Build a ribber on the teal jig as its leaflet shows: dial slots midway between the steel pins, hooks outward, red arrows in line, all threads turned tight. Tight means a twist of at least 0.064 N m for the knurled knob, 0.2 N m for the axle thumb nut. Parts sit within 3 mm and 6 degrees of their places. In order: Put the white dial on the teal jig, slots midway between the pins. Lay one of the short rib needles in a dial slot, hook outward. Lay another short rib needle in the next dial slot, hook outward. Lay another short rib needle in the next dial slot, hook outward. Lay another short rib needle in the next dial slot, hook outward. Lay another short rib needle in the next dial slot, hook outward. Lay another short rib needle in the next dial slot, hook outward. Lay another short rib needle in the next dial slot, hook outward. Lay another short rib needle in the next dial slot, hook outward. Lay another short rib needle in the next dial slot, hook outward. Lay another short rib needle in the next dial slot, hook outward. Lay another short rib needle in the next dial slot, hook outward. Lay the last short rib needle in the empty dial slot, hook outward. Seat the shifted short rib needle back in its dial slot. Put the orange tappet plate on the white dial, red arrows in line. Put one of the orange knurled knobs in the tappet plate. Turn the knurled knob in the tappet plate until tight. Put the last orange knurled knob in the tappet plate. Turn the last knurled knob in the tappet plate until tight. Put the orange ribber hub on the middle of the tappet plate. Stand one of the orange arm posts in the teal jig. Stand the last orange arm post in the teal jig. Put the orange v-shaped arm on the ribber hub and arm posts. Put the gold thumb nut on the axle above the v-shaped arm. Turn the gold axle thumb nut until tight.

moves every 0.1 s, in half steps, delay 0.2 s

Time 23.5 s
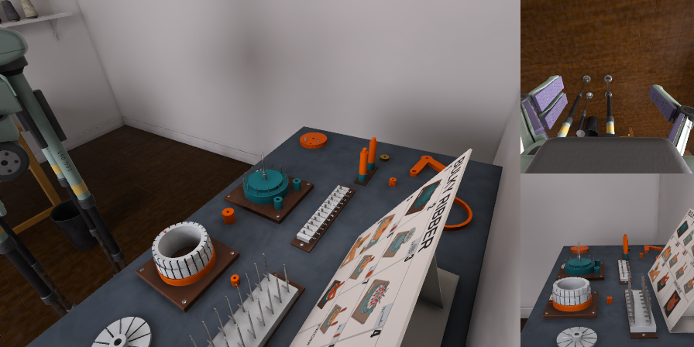C534 R350587352500600500429500429120e263550361

hold
B501501500
B504505501
B508510503
B512516504
B517521505
B520526506
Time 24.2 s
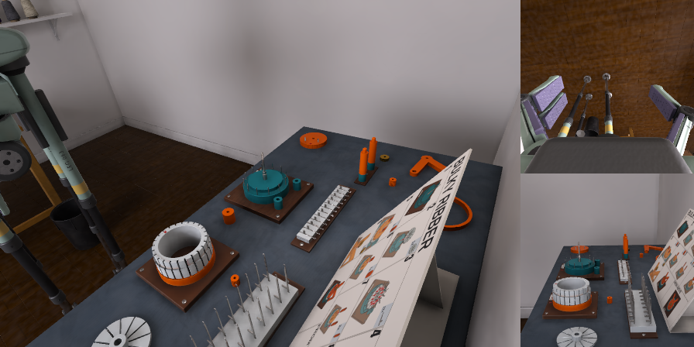C534 R354587353501600500430500429120e268550361

B524530508
B526534509
B528537510
B530539510
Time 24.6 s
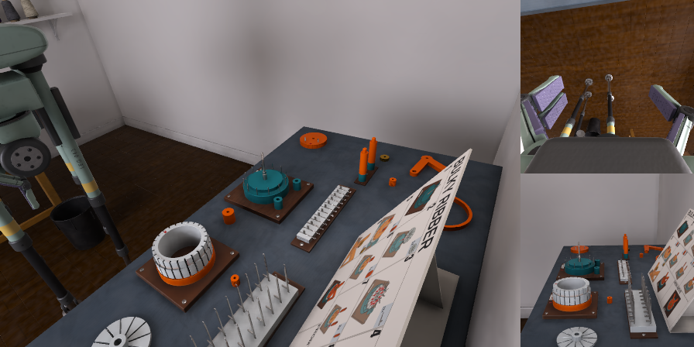C534 R370587357501600500431500427120e286550363

B533542510
B534544511
B534544511
B535545512
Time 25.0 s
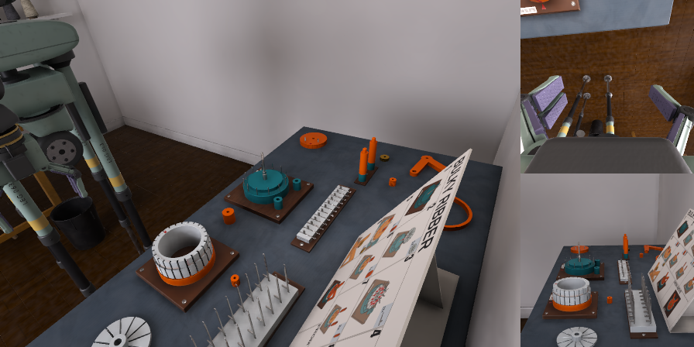C534 R395587362500600500433500425120e311550366

B535545511
B533543511
B532542510
B531539510
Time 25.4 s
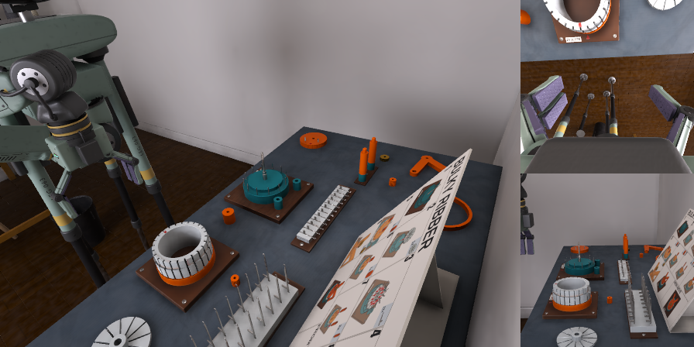C534 R418587369500600500436500423120e331550370

B529536509
B526533509
B522529507
B518524506
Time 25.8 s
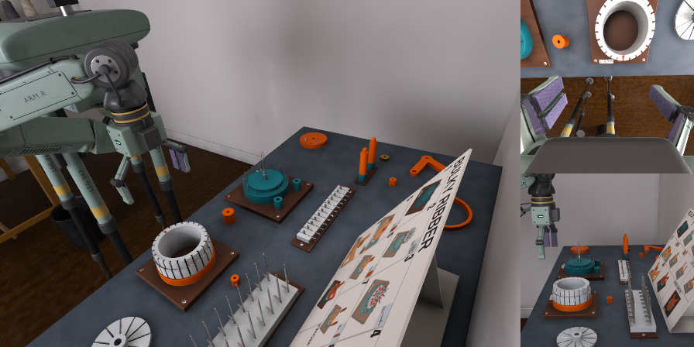C534 R445587376500600500438500421120e359550375

B515520505
B511514504
B508509503
B503504501
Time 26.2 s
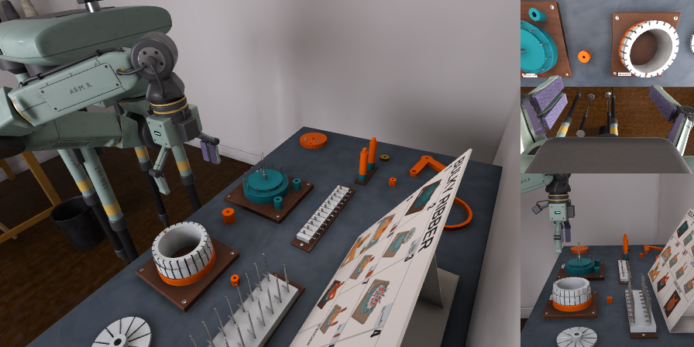C534 R458587381500600500440500420120e372550378

hold
hold
hold
hold
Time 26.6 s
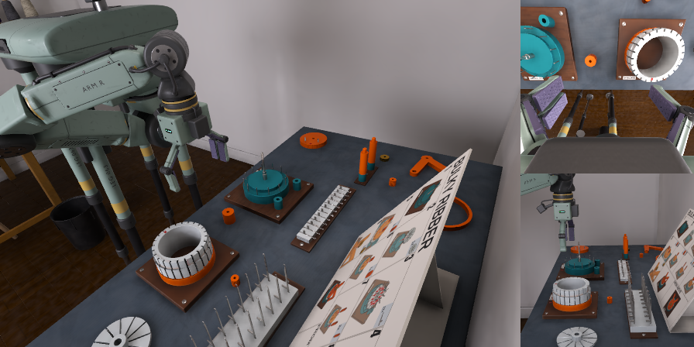C534 R460587382500600500440500420120e373550378

hold
hold
R488502475
R475504450500500500487
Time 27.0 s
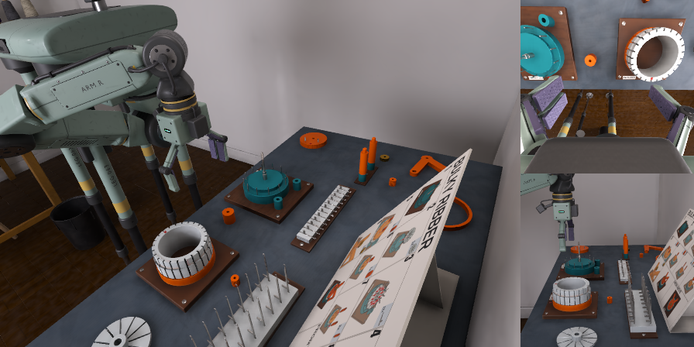C534 R460587382500600500440500420120e373550378

R466510430
R463516424500500500476e473524509
R461522421e469498524
R461522419498500501477e473494522
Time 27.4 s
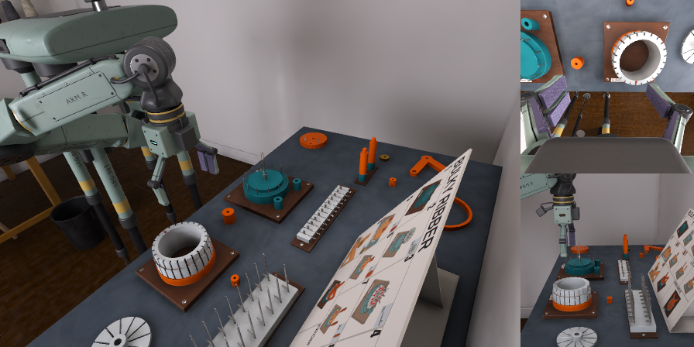C534 R455588371501600501440501420109e370554378

R461524419e478510511
R462526423500500500483e485524501
R461528421e488526499
R461528421498500501479e490514503
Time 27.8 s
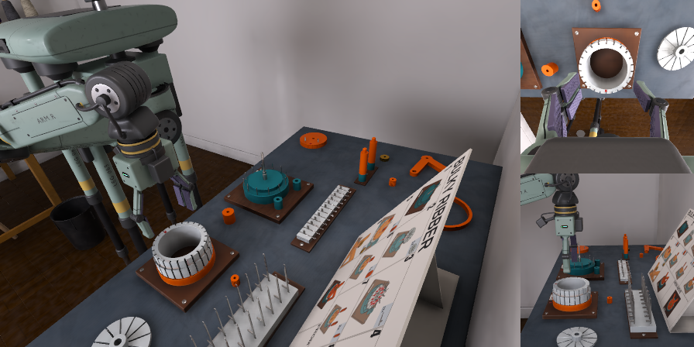C534 R446594352500600501440501420079e364557381

R462530423e493506504
R464530422497500499480e496514497
R465532424e500524491
R462536423498500501500e504524489
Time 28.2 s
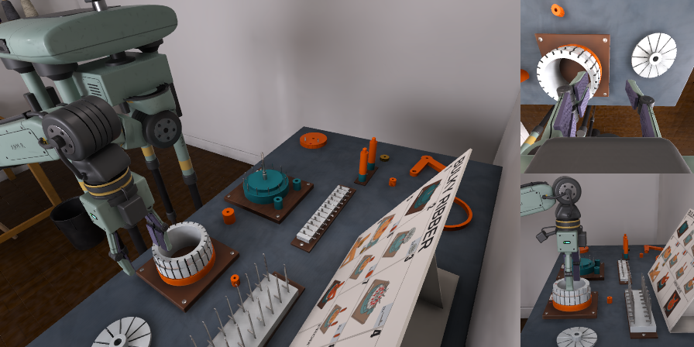C534 R438600336500600501440501420055e362560381

R462542423e505524488
R466548425e505526488
R475552443
R485548465
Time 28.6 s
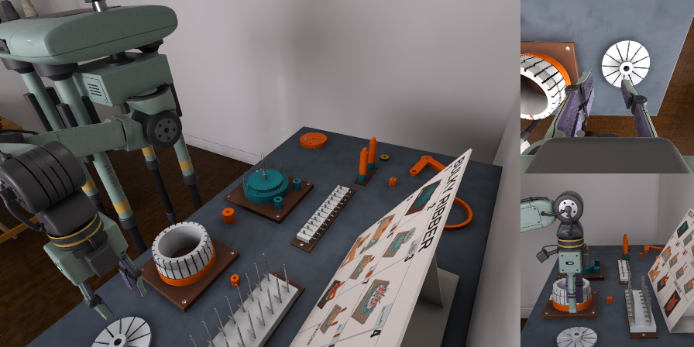C534 R431608322500600501440501420044e363564379

R496530487
R500512496
R500502500
hold
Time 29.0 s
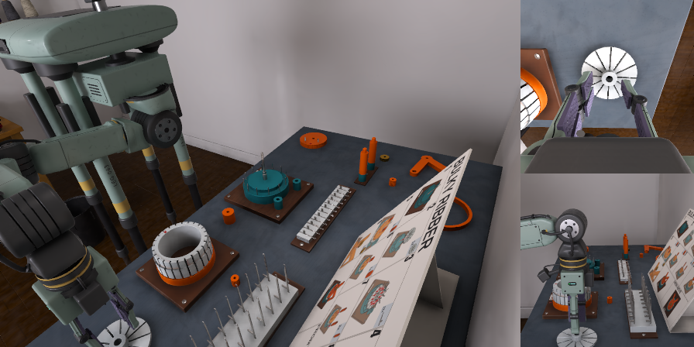C534 R428616315500600500440500420044e364570377

hold
hold
R499512498
R497524495
R498530496
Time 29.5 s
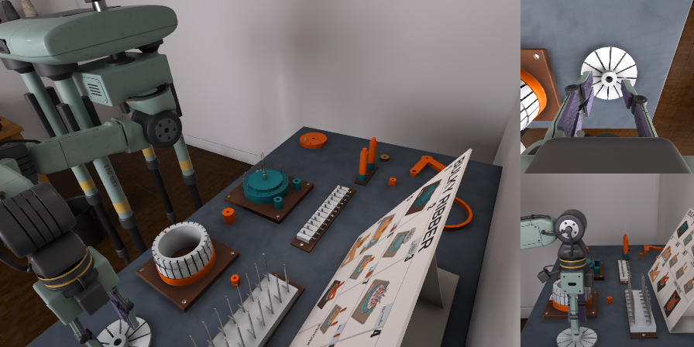C534 R428617315500600500440500420044e364570377

R499528498
R500520500e496504502
R500508500
R500502500
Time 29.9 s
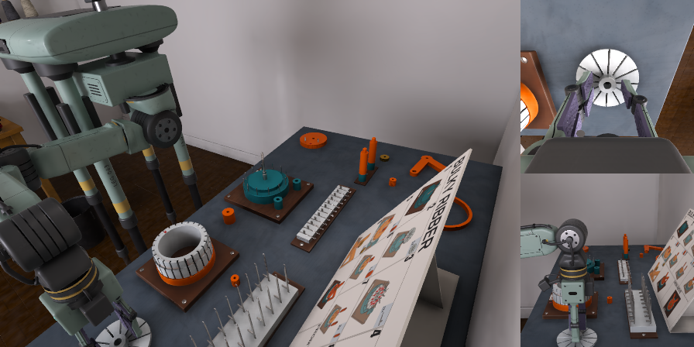C534 R427623314500600500440500420044e363573377

hold
hold
hold
R500500500500500500470
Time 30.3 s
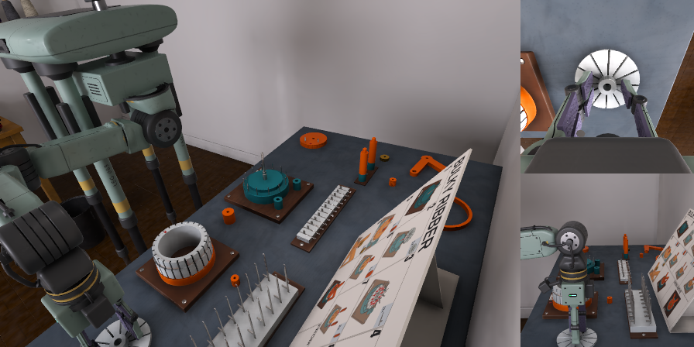C534 R427623314500600500440500420044e363573377

hold
hold
hold
hold
hold
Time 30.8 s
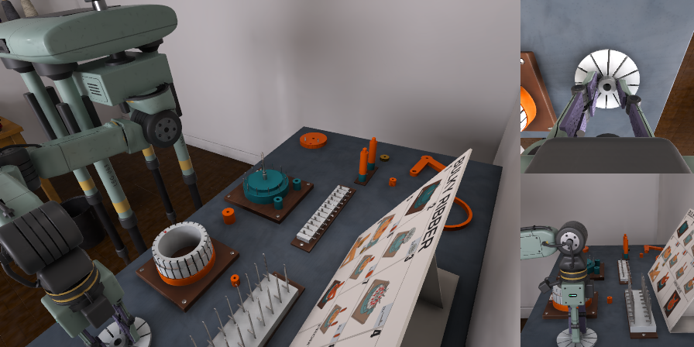C534 R427623314500600500440500420026e363573377

hold
hold
hold
R500496500
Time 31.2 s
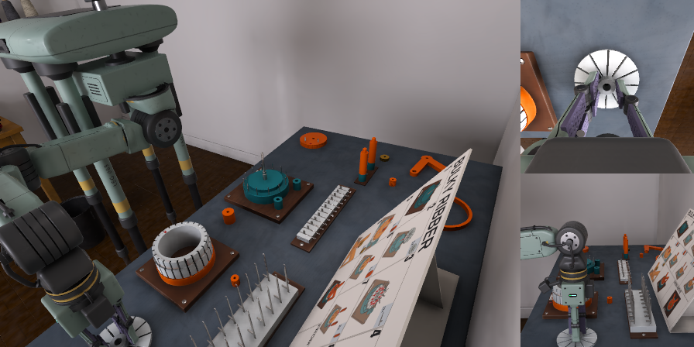C534 R427623314500600500440500420025e363573377

R501488502
R502464504
R505436511500498500500
R518416527e507454505
R532412547e510448506
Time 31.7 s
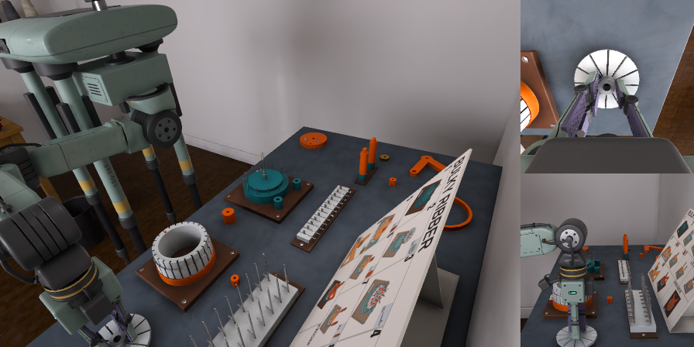C534 R428618315500600500440500420025e364570377

R542420564e508456507
R552430575500498500500e508460507
R556446582e510464506
R558456587e512470503
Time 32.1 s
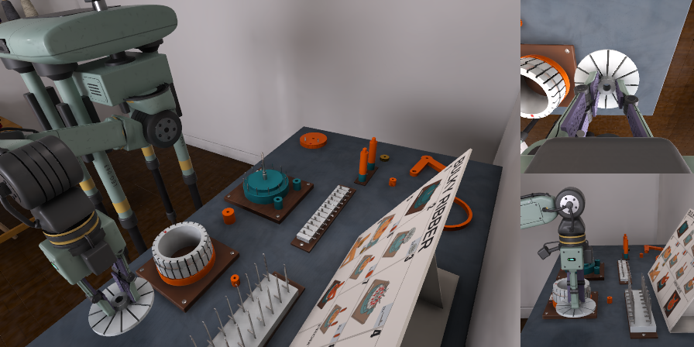C534 R435600326500600499441499420025e365560379

R560464591e514470502
R563468592e520468499
R564472595502498499500e525468497
R563478594e529470495
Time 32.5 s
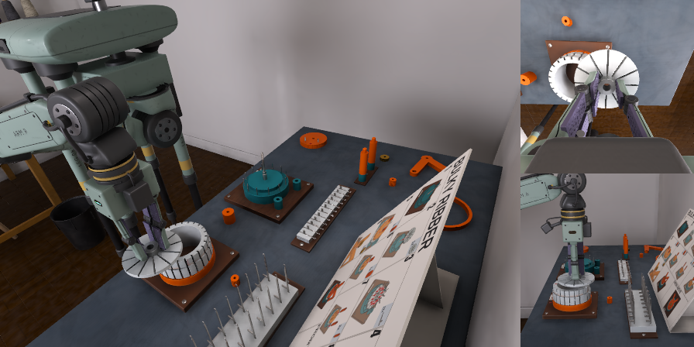C534 R445592341500600499441499419025e367555380

R564482595502498499500e538482486
R563484594e545498474
R564486595
R567488596e561494470
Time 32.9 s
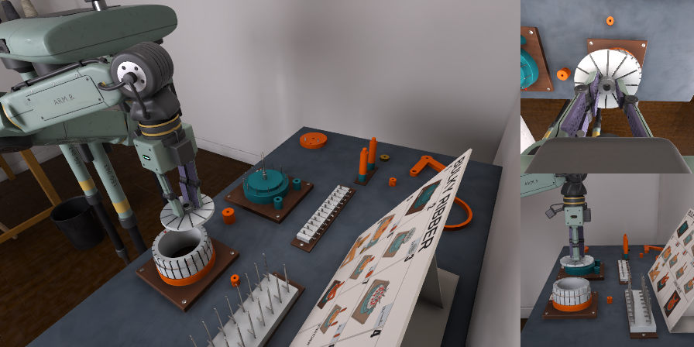C534 R459587361500600499442499419025e373549379

R567492596502498499500e571498468
R564494595e574486477
R565496597502498499500e575474486
R564498595e589488481
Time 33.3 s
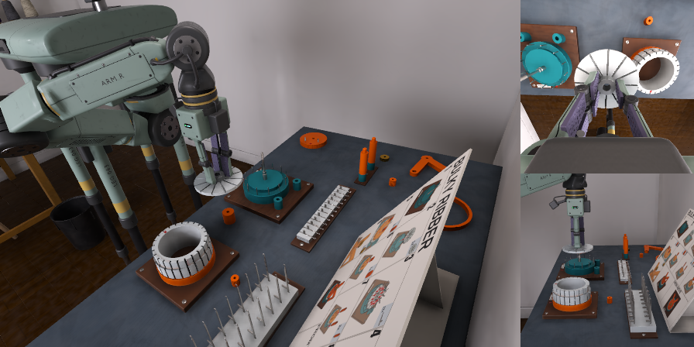C534 R474584384500600499443499418025e390546372

R565502597e598494481
R563508594e604506480
R550514576e585506487
R535520550
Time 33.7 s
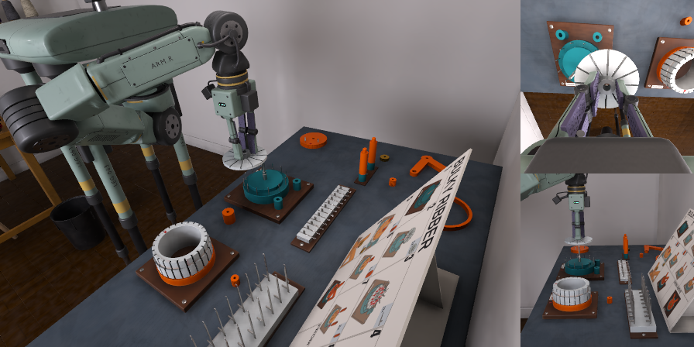C534 R487584404499600500443499418025e410544369

R518516523
R506510508
hold
hold
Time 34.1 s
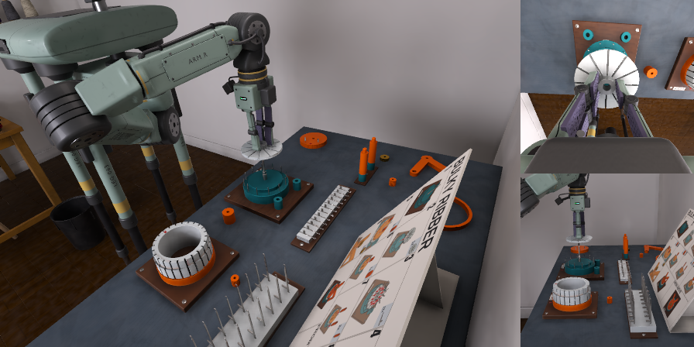C534 R493587413500600500443500418025e417544368

hold
R499500503
R497502504500502500500
R497504504
R498506501
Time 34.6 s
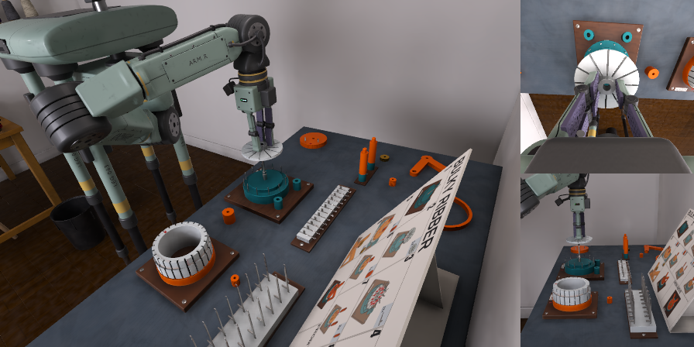C534 R493588414500600500443500418025e417544368

R500514500
R500522500
R500526500
R500524500
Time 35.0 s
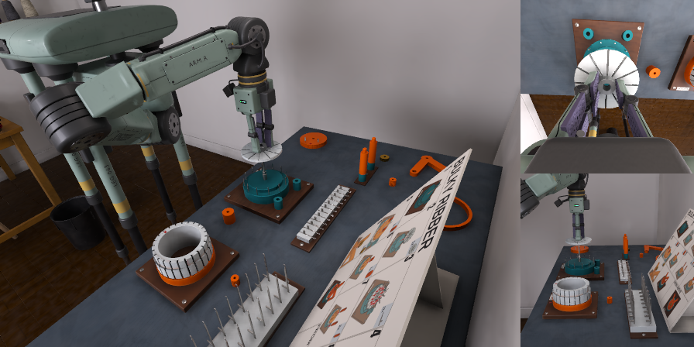C534 R493590414500600500443500418025e417545367

R500516500
hold
hold
hold
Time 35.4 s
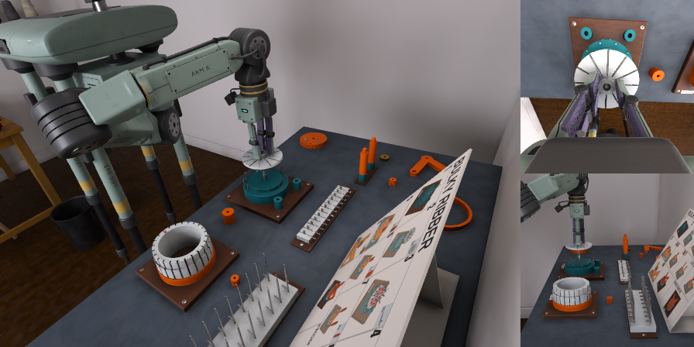C534 R493594414500600500443500418025e417547367

R500500500
R500502500
R500504500
R500508500
R500526500
R500546500
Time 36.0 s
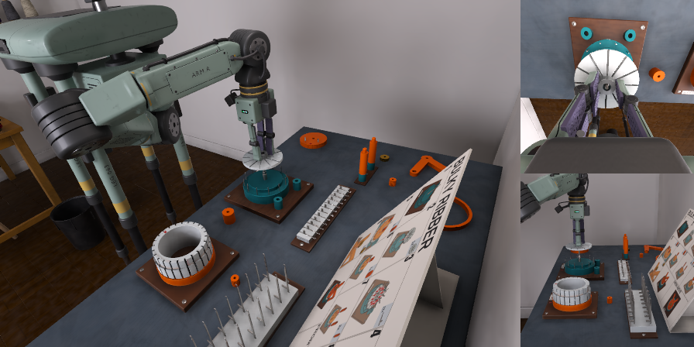C534 R493595414500600500443500418025e417547366

R500548500e499512494
R500536500
R500526500
R500524500
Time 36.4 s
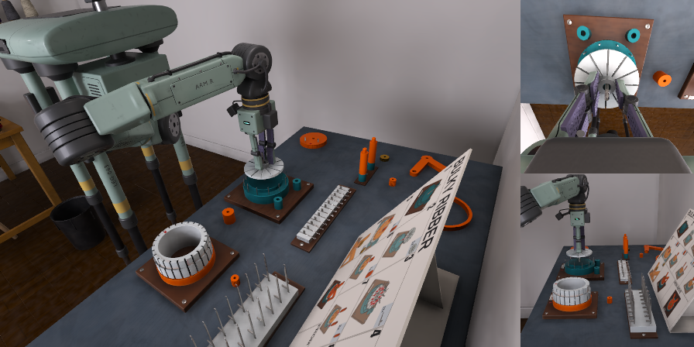C534 R493604414500600500443500418025e417550365

R500522500
R500522500
R500516500
R500508500
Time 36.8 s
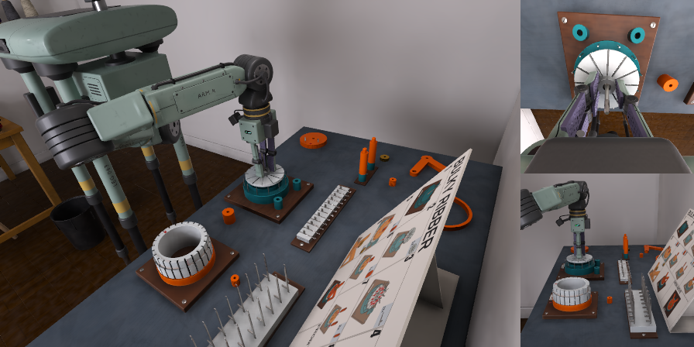C534 R493608414500600500443500418025e418551364

R500502500
hold
hold
R500500500500500500513
hold
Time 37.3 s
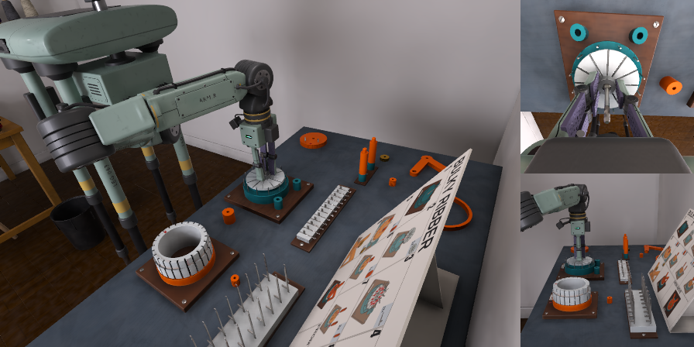C534 R493610414500600500443500418025e418553364

hold
hold
R506490495
R518470487500502500500
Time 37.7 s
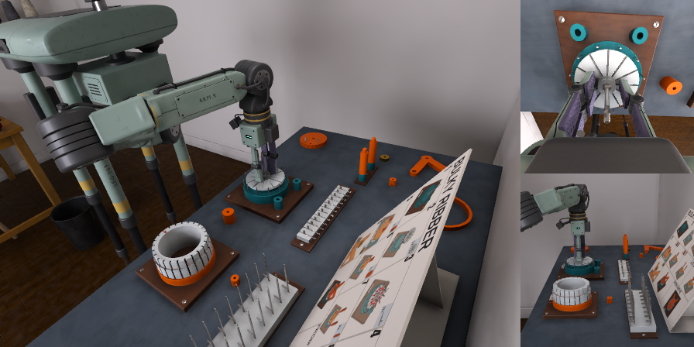C534 R493610414500600500443500418038e418553364

R541454475500502500495
R567448465e543480510
R586448458500500500490e558478514
R590448461500502500500e566480517
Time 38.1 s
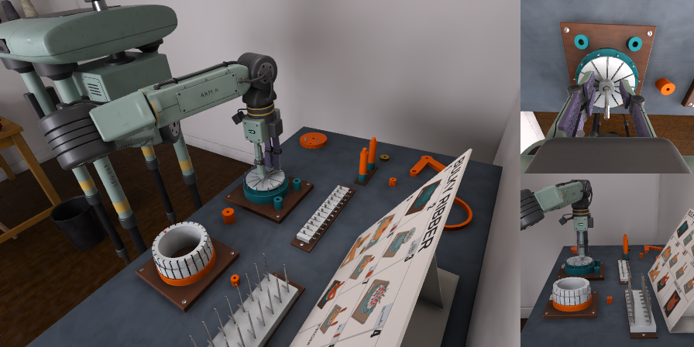C534 R499604410500600500442500419038e423550365

R592450464499502498484e572482520
R594450470e577482525
R598454472497500499483e583486529
R602460477497502499500e588488535
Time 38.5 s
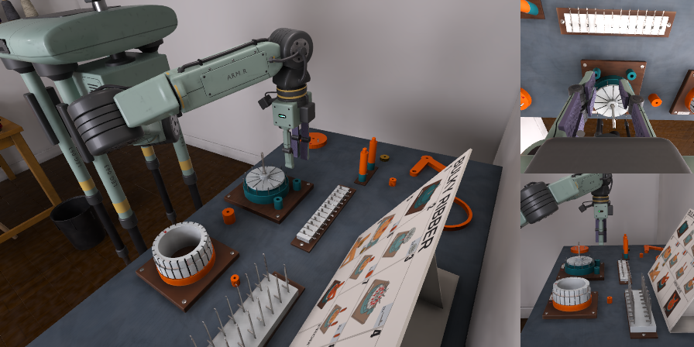C534 R518593402500600501441501419030e438546369

R602478486499502498493e589498537
R602504495499502498500e590510538
R581542507499502498494e570522526
R543578519
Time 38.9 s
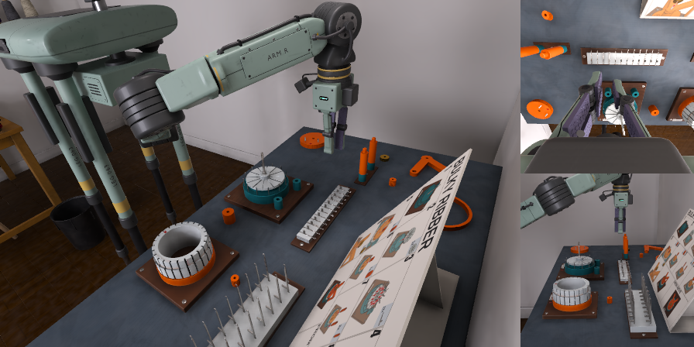C534 R539586398499600501440501420011e457546377

R509598527496502497500
R486606531e490540476
R479594526e484532477
R481574516502500499500e487526482
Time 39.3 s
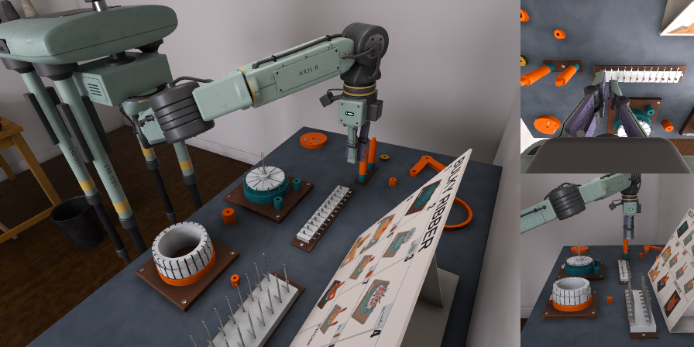C534 R547602402500600500439500421005e461554376

R489546510
R495520504
hold
hold
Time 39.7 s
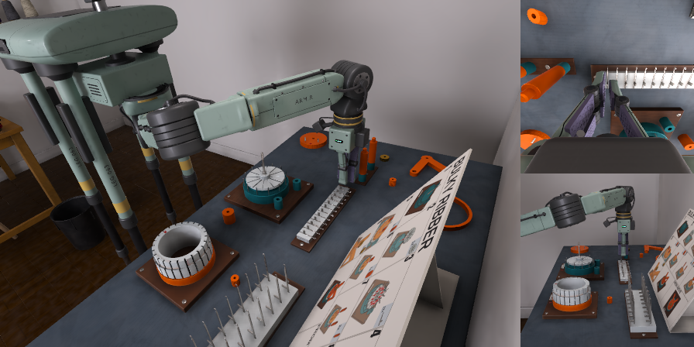C534 R543616406500600500439500420005e459558373

hold
R500506500
R500512500
R500516500
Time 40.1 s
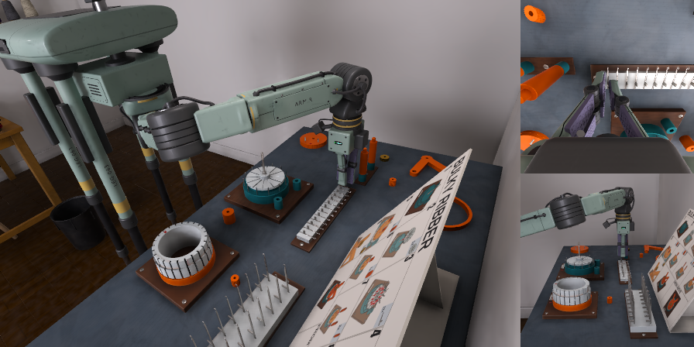C534 R543616406500600500439500421006e459558373

R500516500
R500512500
R500508500
R500506500
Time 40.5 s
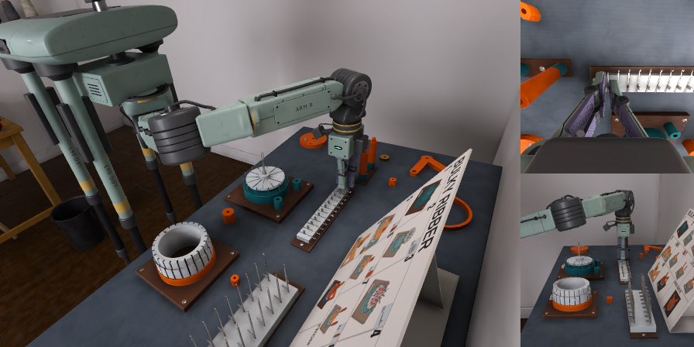C534 R543619406500600500439500421005e459560372

R500504500
R500502500
hold
hold
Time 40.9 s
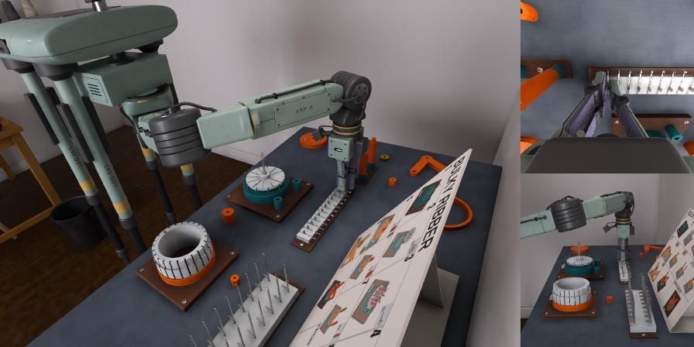C534 R543620406500600500439500421005e459560372

R500500500500500500494
hold
hold
hold
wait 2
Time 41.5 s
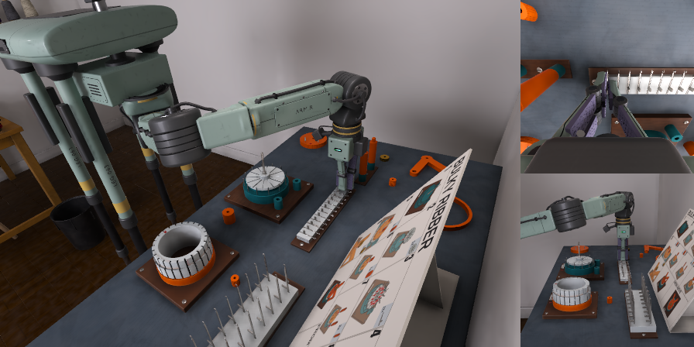C534 R543620406500600500439500421001e459560372

hold
R500496500
R500490500
R500484500
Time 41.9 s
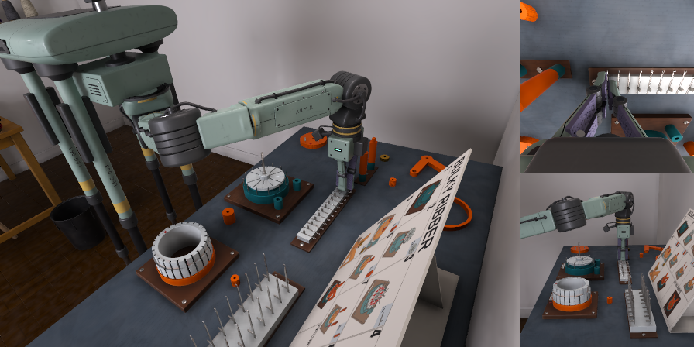C534 R543620405500600500439500421001e459560372

R496472500500504500500
R488456499500510500500e488472503
R464446500500528500500e469468495
R432450502500554500500e443484479
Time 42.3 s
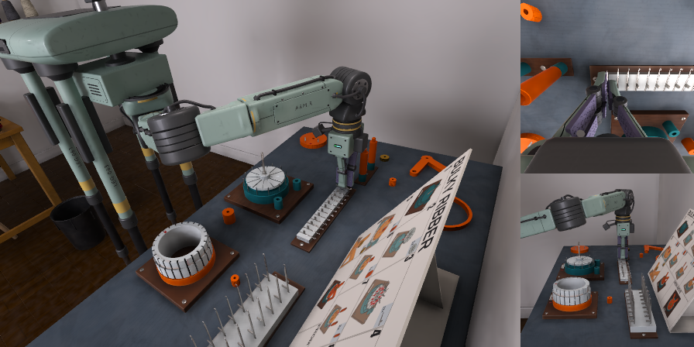C534 R543616405500600500438500422001e458557373

R405460497500574500500
R395470494501580502500e408486471
R394482487501580502500e406498472
R393494481501582502500
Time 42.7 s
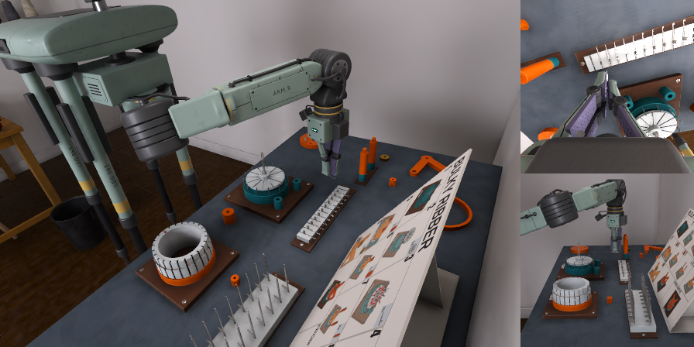C534 R528606405501600500412501453001e442553368

R392500475501582502500
R392500475502582504500e392506488
R402500490499580503500e407506496
R412504516495582504500e427480511
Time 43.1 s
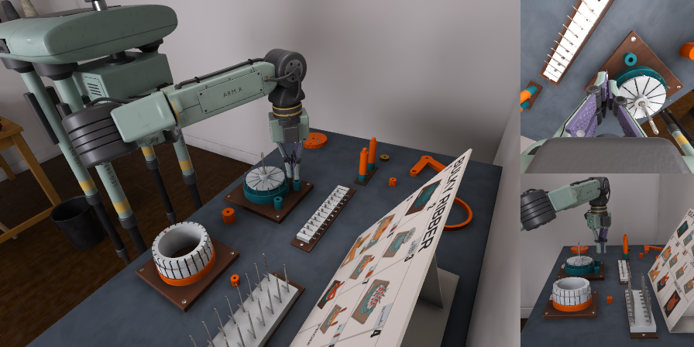C534 R505604401501600499400501510001e420552364

R436510533494568505500e458462518
R467522532495544504500e488470512
R489524519497520504500
R497516508
